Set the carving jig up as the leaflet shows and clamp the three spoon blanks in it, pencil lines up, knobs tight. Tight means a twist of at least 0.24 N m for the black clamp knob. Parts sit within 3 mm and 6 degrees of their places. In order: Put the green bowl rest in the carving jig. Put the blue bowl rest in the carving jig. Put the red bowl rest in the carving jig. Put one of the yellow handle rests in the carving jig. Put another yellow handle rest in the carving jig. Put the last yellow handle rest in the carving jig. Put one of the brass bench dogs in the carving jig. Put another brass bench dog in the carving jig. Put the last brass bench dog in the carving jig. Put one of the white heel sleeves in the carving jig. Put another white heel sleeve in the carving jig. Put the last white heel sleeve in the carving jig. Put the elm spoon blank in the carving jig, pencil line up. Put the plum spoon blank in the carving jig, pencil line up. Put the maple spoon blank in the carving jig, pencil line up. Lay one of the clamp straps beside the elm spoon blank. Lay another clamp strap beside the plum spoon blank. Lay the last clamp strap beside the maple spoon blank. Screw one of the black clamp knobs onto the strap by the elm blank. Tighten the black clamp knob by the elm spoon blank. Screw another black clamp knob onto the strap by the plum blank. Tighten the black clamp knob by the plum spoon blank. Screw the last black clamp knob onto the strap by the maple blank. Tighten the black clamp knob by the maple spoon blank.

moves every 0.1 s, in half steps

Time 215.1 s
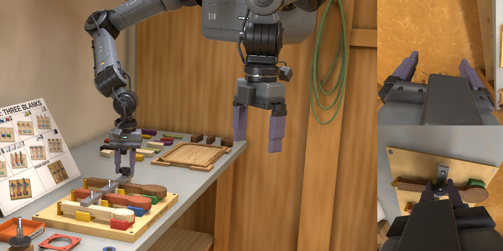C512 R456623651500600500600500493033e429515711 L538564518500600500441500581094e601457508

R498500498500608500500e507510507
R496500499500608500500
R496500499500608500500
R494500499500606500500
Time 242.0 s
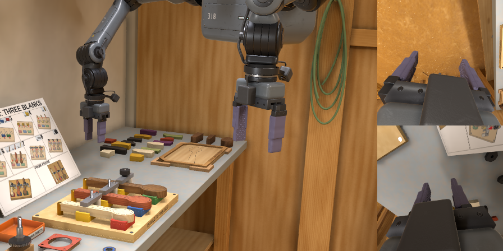C512 R421613707500600500415500553047e447487750 L538564518500600500441500581094e601457508

R414518563500476502500
R413522558500476500500
R414524556500476500500
R416530555500476500500
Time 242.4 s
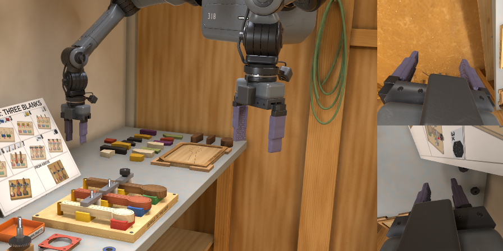C512 R402618720500600500407500536047e446492748 L538564518500600500441500581094e601457508

R417536551502476502500
R430544543502478502500
R445548532500482500500
R470544519500488500500
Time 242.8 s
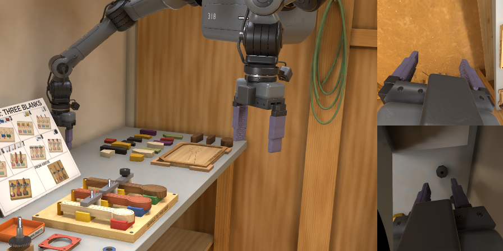C512 R388627728500600499402501522047e442505740 L538564518500600500441500581094e601457508

R489534506502494502500
R497518504
R500506500
hold
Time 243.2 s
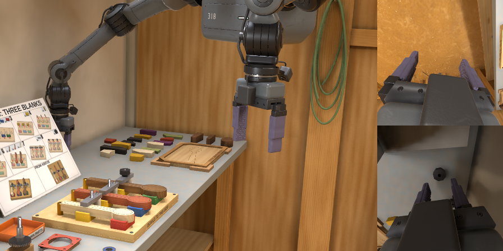C512 R388631729499600500402499520047e441509737 L538564518500600500441500581094e601457508

hold
R500514500e496506491
R500530500e494518480
R500540498
